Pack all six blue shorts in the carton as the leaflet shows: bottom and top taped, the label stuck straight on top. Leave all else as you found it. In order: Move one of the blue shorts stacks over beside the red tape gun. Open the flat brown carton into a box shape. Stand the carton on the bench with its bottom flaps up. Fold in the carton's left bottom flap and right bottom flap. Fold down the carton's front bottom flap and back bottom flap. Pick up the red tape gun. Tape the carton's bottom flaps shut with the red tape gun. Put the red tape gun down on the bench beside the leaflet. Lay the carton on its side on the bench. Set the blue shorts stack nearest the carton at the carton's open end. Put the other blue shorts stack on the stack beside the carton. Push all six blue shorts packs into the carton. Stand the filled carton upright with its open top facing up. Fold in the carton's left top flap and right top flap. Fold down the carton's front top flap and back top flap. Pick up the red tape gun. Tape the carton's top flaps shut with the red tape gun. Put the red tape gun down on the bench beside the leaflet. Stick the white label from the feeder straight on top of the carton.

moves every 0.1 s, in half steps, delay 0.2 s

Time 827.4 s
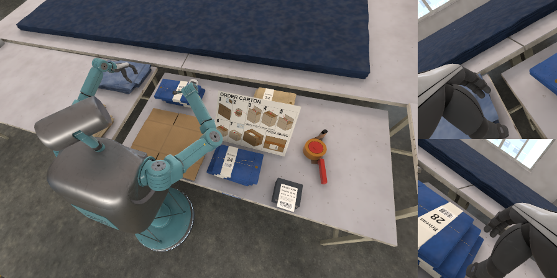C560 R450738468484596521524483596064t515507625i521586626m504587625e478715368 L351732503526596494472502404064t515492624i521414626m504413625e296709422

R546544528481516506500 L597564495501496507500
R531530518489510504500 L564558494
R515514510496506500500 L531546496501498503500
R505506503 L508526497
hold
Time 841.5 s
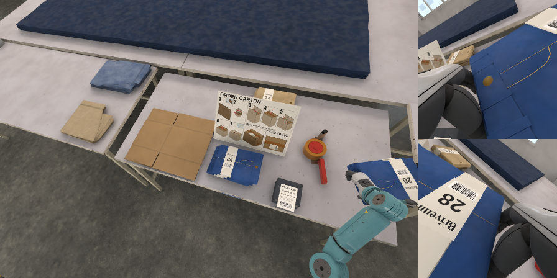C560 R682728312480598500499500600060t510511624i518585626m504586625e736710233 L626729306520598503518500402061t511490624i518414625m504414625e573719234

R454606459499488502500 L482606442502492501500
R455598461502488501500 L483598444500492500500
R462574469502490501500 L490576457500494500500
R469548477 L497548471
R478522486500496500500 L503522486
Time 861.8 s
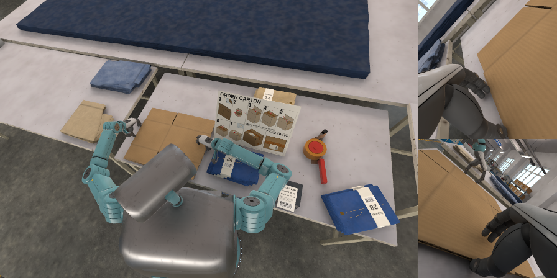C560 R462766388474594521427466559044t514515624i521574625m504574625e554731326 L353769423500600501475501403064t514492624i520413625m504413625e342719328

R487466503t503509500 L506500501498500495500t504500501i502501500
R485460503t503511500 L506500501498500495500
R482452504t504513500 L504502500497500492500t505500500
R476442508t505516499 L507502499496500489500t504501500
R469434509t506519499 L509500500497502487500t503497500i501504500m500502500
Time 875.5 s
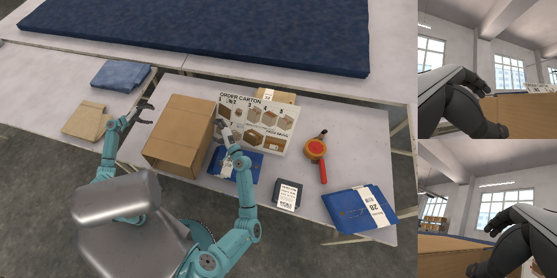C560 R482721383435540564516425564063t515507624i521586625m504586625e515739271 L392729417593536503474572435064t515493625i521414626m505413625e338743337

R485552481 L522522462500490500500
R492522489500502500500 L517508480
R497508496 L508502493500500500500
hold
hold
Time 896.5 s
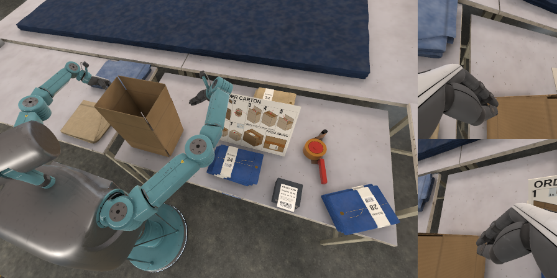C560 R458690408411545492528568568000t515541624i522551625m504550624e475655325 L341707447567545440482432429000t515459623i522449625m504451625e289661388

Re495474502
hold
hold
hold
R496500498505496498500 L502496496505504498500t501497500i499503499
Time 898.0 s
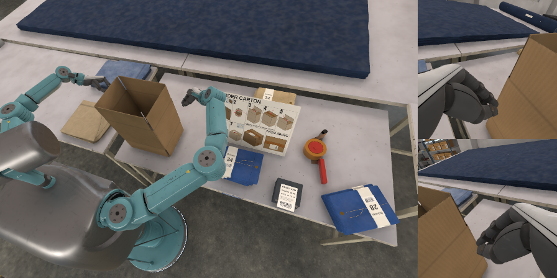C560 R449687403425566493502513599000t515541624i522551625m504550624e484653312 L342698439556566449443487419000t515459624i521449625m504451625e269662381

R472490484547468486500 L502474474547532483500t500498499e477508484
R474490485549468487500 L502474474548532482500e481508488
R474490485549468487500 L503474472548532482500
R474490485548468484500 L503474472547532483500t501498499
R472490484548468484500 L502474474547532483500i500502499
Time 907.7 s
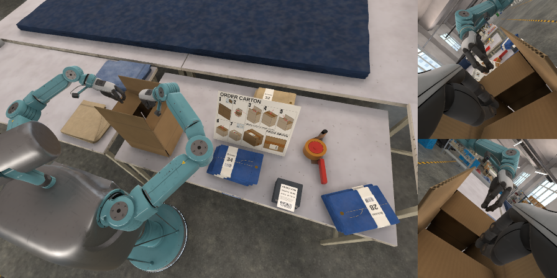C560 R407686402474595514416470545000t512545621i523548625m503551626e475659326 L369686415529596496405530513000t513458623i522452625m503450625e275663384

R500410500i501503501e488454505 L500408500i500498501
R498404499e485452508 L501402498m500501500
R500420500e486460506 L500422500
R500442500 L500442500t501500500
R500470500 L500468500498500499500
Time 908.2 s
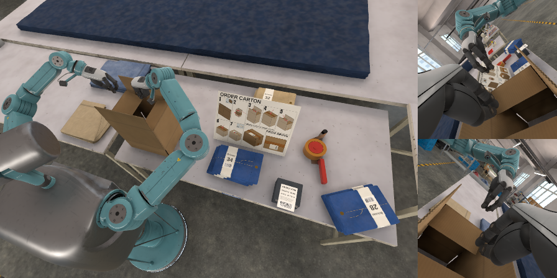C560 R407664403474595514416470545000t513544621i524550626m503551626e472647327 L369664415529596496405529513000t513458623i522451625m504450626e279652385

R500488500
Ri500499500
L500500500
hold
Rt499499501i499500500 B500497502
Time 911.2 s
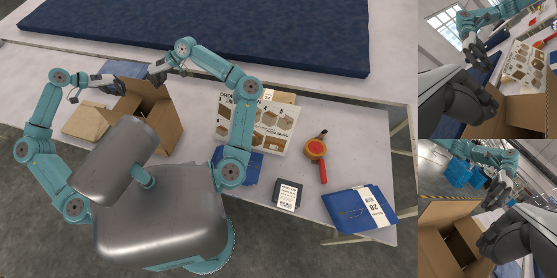C560 R426660409470595498405470496000t512543622i522549625m504551626e519645377 L387660400528595511412530463000t513459623i522452625m504450626e325650329

hold
Rm500499500 Li501498500
Lt501499500i501497501
L500498500
R507498504500502500500 L498486499501500498500
R517496511498506499500 L497470496500498496500t501500500
R520498531495518502500 L488456487502494487500t501500500
R517504551492534503500 L476450477505488478500
R503514564490546502500 L462466465505482473500
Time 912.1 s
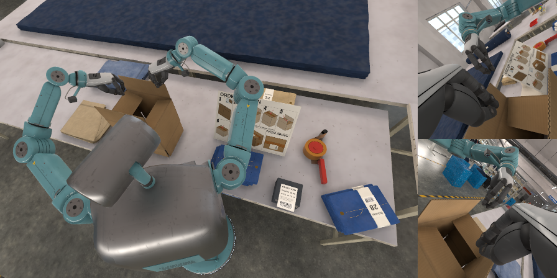C560 R427659410471596499404471498000t512543622i522549625m504551626e520645377 L387657400529595512413531462000t513459623i522451625m504450625e326649329

R487520570487552503500 L456488455507480472500i500499500
R467530569487554503500e473486504 L455514448509478478500t501499500
R450538567487556503500e459480506 L457536443509476482500
R437542562487554503500e440482508 L466558438510478489500
R425546554489550504500e422484508 L475576438509482496500
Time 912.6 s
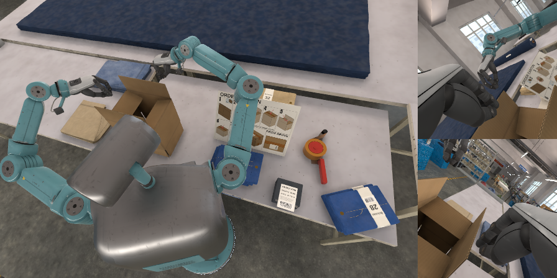C560 R425665428468595502415471543000t512543622i522549625m504551626e516643377 L377652389546585525430552451000t513459623i522452625m504450625e311657306

R420544538492542503500 L488588453506486501500e483516406
R422540517496534500500 L498590472503492504500
R432526483503522499500 L511572505500496504500
R443520453508512497500 L520552539496498507500
R457518431515506497500 L527534570492500512500t501499499
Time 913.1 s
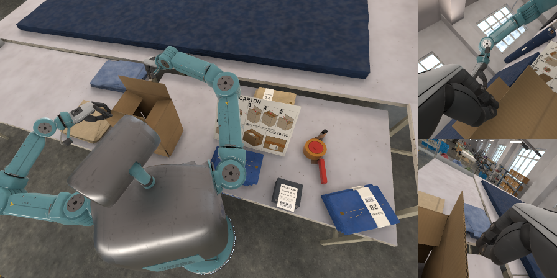C560 R408675438468595505437475573000t512543622i522549625m504551626e499640378 L373670378544582537439557446000t513459623i522452625m504450625e307662286

R466524418521502495500 L532526588488500514500
R469542415522500491500 L530538587485500517500i501497501
R472558423525500490500t502511496i498488495m501492497 L527554579485500517500t501499500m500498501e534496591
R477568439524498492500t503517493i498483493m501490495 L520564562487498516500
R482570452520498492500t503511496i498487494m501492496 L516566544490498515500
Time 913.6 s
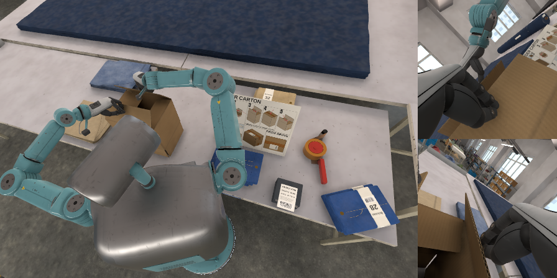C560 R397681422473594521440466572000t512543622i522550626m504552626e494630374 L379681394535589530433546441000t513461623i522453625m504454623e311664306

R489554470512500495500t503505499i499492497m501494498 L510552525493500510500t500498499i500498500
R494534486t504502500i501498499m501497498 L504530511t501487495i499506497m500503498
Rt503503500 L500516504t503475488i498515491m501508495
Lt505468483i497520488m501511493
R500508500t504505499i499496498m500495497 Lt506470484i498520488
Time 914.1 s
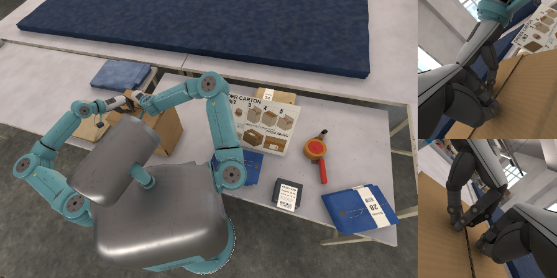C560 R394694413477591536438458566000t511545622i521547625m504551627e489636376 L383694404526594523430535438000t514458622i522452625m504451625e317665318

hold
Rt505505499i499497498
Rt505506499m501495497
hold
Rt505504499i499498499m501495497 Lt507472485i498521488
Rt504498500i500501500m501497498
Rt503495501i501503501m500498499
Rt503497501i501502501 L500504500t506475486i498519490m499510494
R500498504t503498501i501501500 L499496497t504482490i499514493m499508496
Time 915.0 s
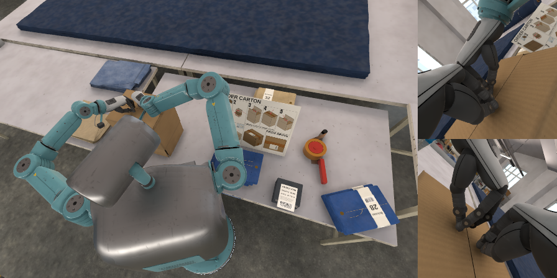C560 R394694412477591536438458566000t511546622i521548625m504553627e489636376 L383694404526594523430535438000t513453621i521452624m506450625e317665318

R503486508496500500500t504508497i500494497m500494497 L496486494501500498500t503490495i500508497m499505498
R506464519490500502500t504516493i499488494m501491495 L491464482505500494500t503498498i502503499m500502500
R511446532485500503500t503510495i499492496m501493496 L489446470507500490500t502505501i503499501m500499501
R514438543481500506500t502501499i498499500m501497498e520466488 L485436459508500488500
R517440547481500506500t500494502i498503502m500496499 L483438453508500488500
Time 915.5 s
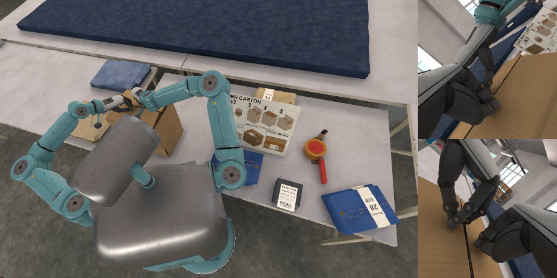C560 R395687416476592530438462568000t513549621i524544623m503552626e492632375 L381687401529592526431539439000t513455621i523451625m503449626e314664314

R513452540487500504500i499505502m500499500 L484454461506500492500
R508470529494500504500i500503501 L489472472504500496500m500501500
R503486515t501497501 L495486484
R502496505 Lt501498499i500502499m500502499
Lt503484493i499511495m501506496
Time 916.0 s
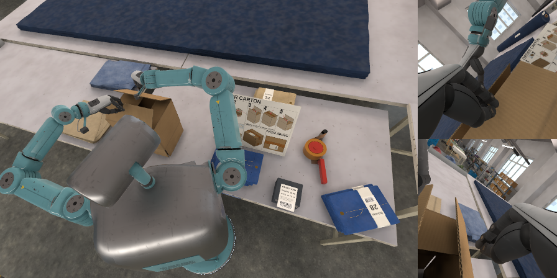C560 R397677424473594520439467572000t512546621i522546624m503552626e494628373 L379677392535588531434547441000t513458622i523450626m503449626e311662305

Rt501497500i501504501 Lt503486494
Lt501495499i499503499m501502499
R498492499i502504501e509524513 L500492500t500505502i498496502m500500501e503506504
R499474497t500497501e516554526 L501474498e507516508
R503458499t500497501i502505502e514566525 L501458498e513518513
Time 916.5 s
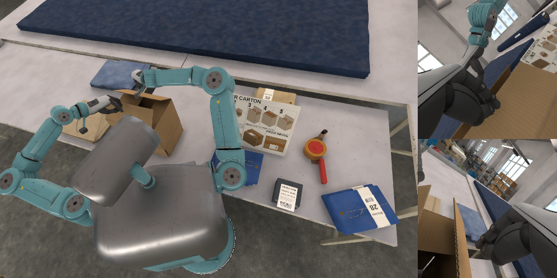C560 R397676424473594521439467572000t512545621i522546624m503552626e494628373 L378676392535589531434547441000t513454621i524453624m503450625e310662304

R504452502e501560516 L500454500500500500500e519516516
R501454503t500497501e490550506 L499456502m501501499e521508515
R497468501e482546500 L499468502e521506511
R499486502e479552496 L499484502e521516511
R499500502i499500500e486542497 L499498502e513520509
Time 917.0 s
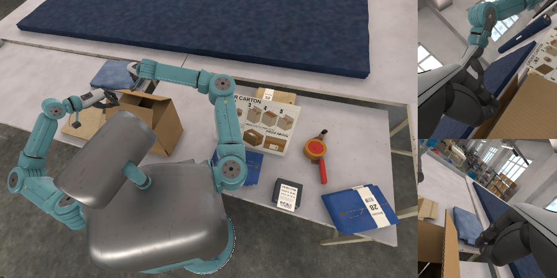C560 R398664424473594520439467572000t512544621i524550626m503551626e494645378 L379664392535588531434547441000t513457622i523450626m504450626e315666308

Ri499499499e494520499
R499498502500500500500i498499499m501499499 Lt501501501
Rt499500501i499499500
hold
Rm500498499 B498497500
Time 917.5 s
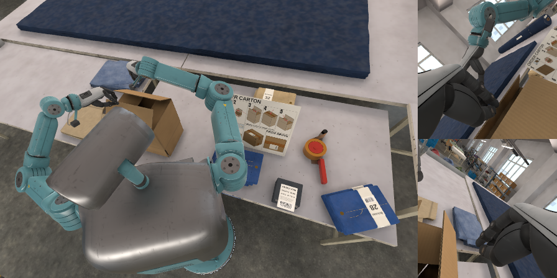C560 R398664424473594520439467572000t512543621i523550625m504551626e492650377 L378664392535588531434547441000t513457622i523450626m504450626e317668309

Ri499498499m500498499 Li499501500 B495489500
Lt501500500 B491480499
L507498499500500500500 B486470499
Li500501500 B481462499
B478455499
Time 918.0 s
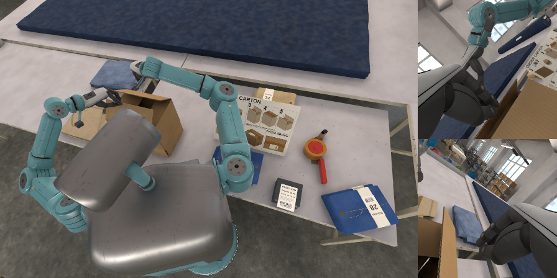C560 R404664423473594520439467572000t512543622i522550625m504551626e497650376 L385664391535588531434547442000t513457622i522450625m504450626e322668308

Lt501500500 B476450499
B474446499
B472443498
Lt500501500 B472441498
Ri500498499 B472442499
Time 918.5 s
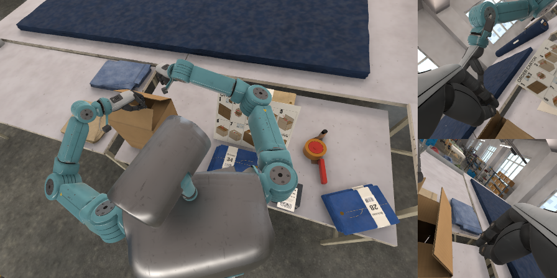C560 R434664416473594520440467573000t512543622i522550625m504551626e526650369 L415664384535588531434547442000t513457622i522450626m504450626e350668301

B473444499
Ri499498500 Lm500501499 B475448498
B478453498
L497500501 B480459499
Lt500500501 B484467500
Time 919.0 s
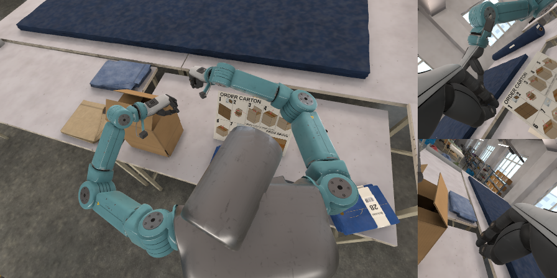C560 R470664407473594521440467573000t512543622i522550625m504551626e561650360 L450664375535588531433547442000t513457622i522450626m504450625e384668294

B488475500
B493484499
Lt501500500 B497494499
hold
hold
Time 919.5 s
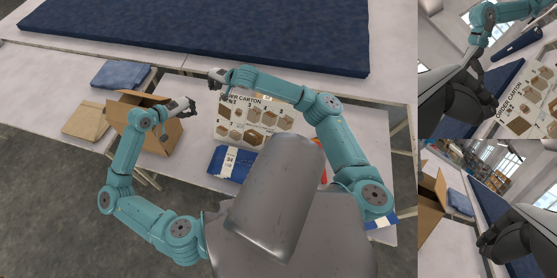C560 R486664404473594521440467573000t512543622i521550625m504551626e579650355 L466664372535588531433547442000t513457622i522450626m504450625e403668289

hold
hold
hold
hold
hold
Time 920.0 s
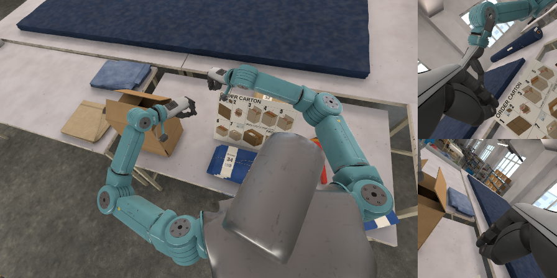C560 R485664404473594521440467573000t512543622i521550625m504551626e579650355 L466664372536588531433547442000t513457622i522450626m504450625e403668289

Re492520498
Re484538496
Re479544494
Re475544492
Re471544490
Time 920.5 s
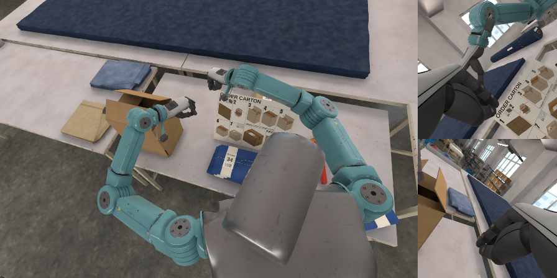C560 R485664404473594520440467573000t512543622i521550625m504551626e578654355 L466664372536588531433547442000t513457622i522450626m504450625e403668289

Re474538489
hold
hold
hold
R500482500t499498500i500499500m500500499
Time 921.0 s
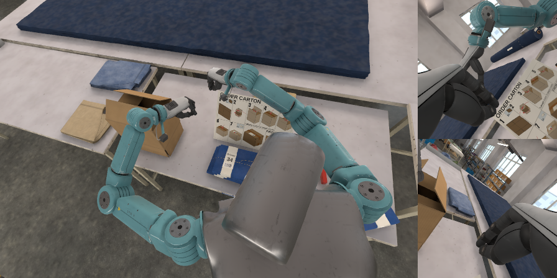C560 R485664404473594520440467573000t512543622i521550625m504551626e572663353 L466664372536588531433547442000t513457622i522450626m504450625e403668289

R503460499500498500500t499489501i501510501m500510500
R511426496496494500500t499477501i501519501m499524502
R522404496494490499500t501475501i500524500m500523500
R544400493491482500500t502483500i499518499
R566418489488474501500t502492500i499510499 Lt501500500
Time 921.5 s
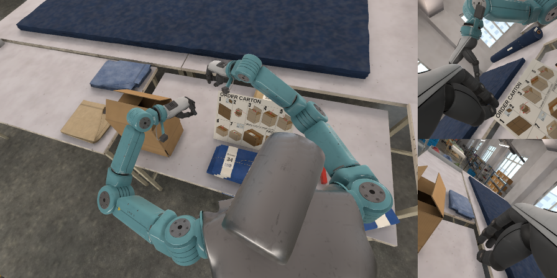C560 R487653403473594518438468572021t511528623i522562626m503567627e571658353 L465664372536588531433547442000t513457622i522450626m504450625e403668289

R591458484488470501500
R608498481490470502500t501500501
R616534480494474504500
R616556476498480504500t501501500
R611570471502484501500
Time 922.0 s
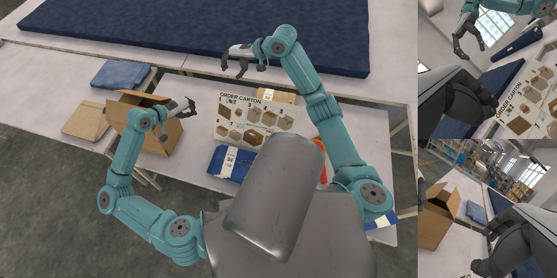C560 R511642398468595502422473556044t513517624i521576625m504576625e587654355 L466664372536588531433547442000t513457622i522450626m504450625e403668289

R606576468504488500500t501500500
R603578465507490499500t502500501
R602580462508490497500
R600580459508492493500
R599582456508494493500
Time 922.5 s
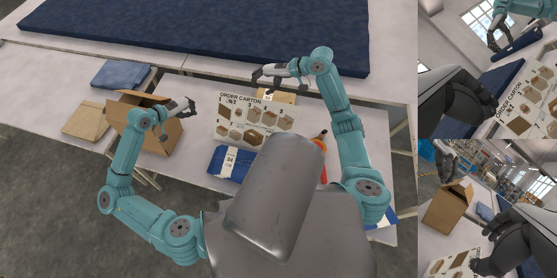C560 R537659391467594504417469546044t515517624i521576625m504576625e608671349 L465664372536588531433547442000t513457622i522450626m504450625e403668289

R597580450509494491500 Li499502499
R596580448510494489500
R594580447511494488500
R594580447511492488500
R593578444512492486500
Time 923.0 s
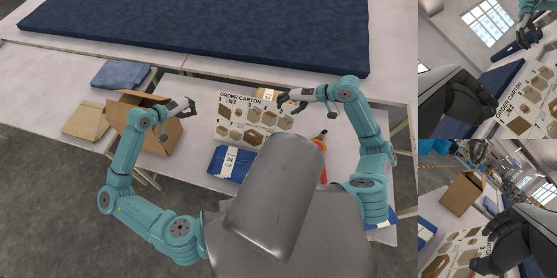C560 R566682377474596512412472538044t515517625i521576625m504576625e637686322 L466664372536588531433547442000t513457622i522450625m504450625e403668289

R590576442512492486500e543520385
R588578441511492483500e519534388
R588580441511492483500
R585584442512490481500
R584588441510490480500
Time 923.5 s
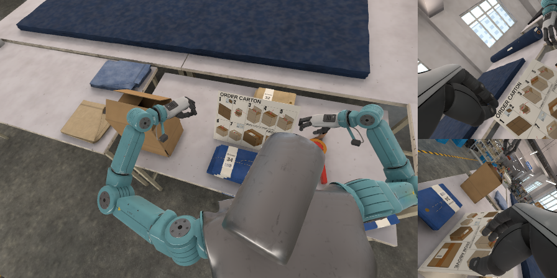C560 R588700364484596521407478529044t515517625i521576625m504576625e647690297 L466664372536588531433547442000t513457622i522450625m504450625e403668289

R578592443508490479500 Li500501500
R572598447508490479500
R563606451507490481500
R555612458507490486500
R541614467506492488500
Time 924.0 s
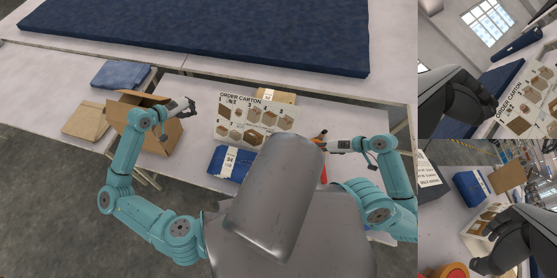C560 R611727348499595531402493517044t515517625i521576625m504576625e641699265 L466664372536588531433547442000t513457622i522449626m504450625e403668289

R531608475503494490500
R519582485501496494500
R508554493500498496500
R502526496
R500508500 Li500502499
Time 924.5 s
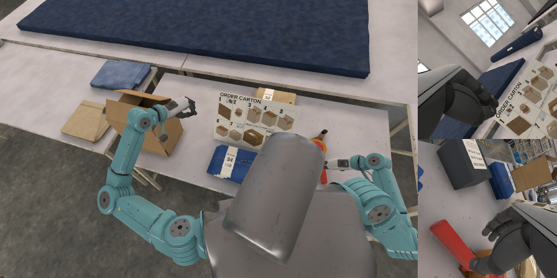C560 R618751343504594534401500512044t515517625i521576625m504576625e635702257 L466664372536588531433547442000t513457622i522449626m504450625e403668289

R500500500500500500500
hold
R500500500
R499508502
R500518504
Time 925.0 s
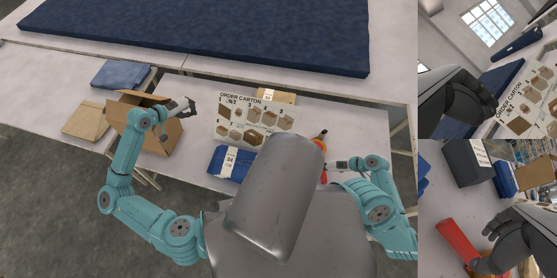C560 R619752343504594534401500512044t515517625i521576625m504576625e635702257 L466664372536588531433547442000t513457622i522450625m504450625e403668289

R500532504
R499542506
R499542506
R500536504
R499526502
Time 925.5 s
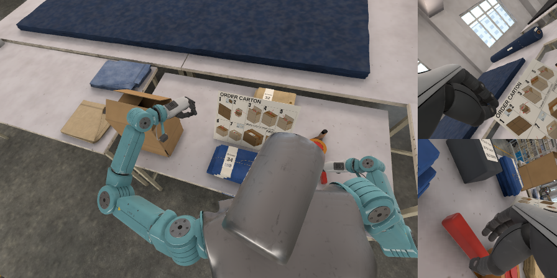C560 R618761344504594534401500512044t515517625i521576625m504576625e633705259 L466664372536588531433547442000t513457622i523450625m504450625e403668289

R499514502
hold
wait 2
Rt500506500i500495500m501495500
hold
Rt500506500i500495500m500495500
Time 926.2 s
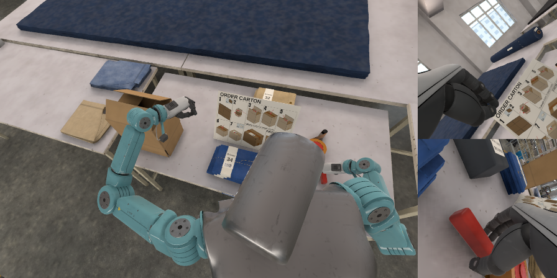C560 R618764344504594534401500512044t515517625i521576625m504576625e632706260 L466664372536588531433547442000t513457622i523450625m504450625e403668289

Rt500506500i500495500m500495500
Rt500505500i500495500m500495500
Rt500506500i500495500m500495500
Rt500506500i500495500m500495500
Rt499506500i500495500m500495500
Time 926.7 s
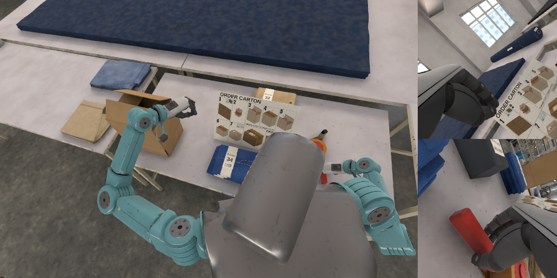C560 R618764344504594534401500512027t516526625i521568625m504569625e632706260 L466664372536588531433547442000t513457622i523450625m504450625e403668289

Rt499503500i500495500m500495500
Rt500504498i500498499m500499499
Rt501511496i499495498m500498498
Rt502517495i499492497m500496498
Rt502518495i499490497m500495498
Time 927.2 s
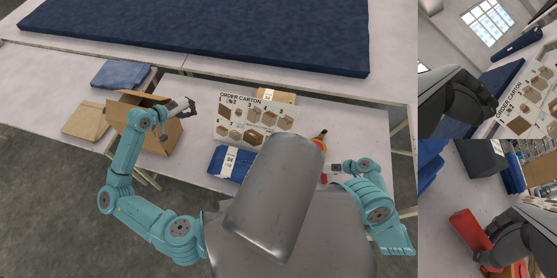C560 R618764344504594534401500512019t515529625i521563626m504564626e632706260 L466664372536588531433547442000t513457622i523450625m504450625e403668289

Rt501516495
Ri500489497
hold
hold
R500494500
